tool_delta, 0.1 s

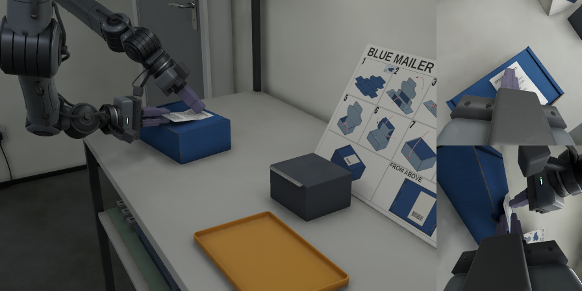R -153 412 1215, 81 17 57, 14 -99 10, 11. L -68 412 1272, 64 76 -11, -18 0 -98, 0. Base. Camera 511, -2 38 93, 100 4 0

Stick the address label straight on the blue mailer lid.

R498499486 L497502502500499500500
